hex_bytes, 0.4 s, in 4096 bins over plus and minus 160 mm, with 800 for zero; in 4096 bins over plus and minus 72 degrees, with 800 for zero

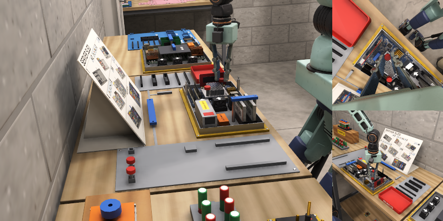R 174 436 1302, 0 100 -1, 88 0 -47, 20. Base. Camera 511, -2 40 92, 100 6 0

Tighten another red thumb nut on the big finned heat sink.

80280080D8007FD818EC7800800800
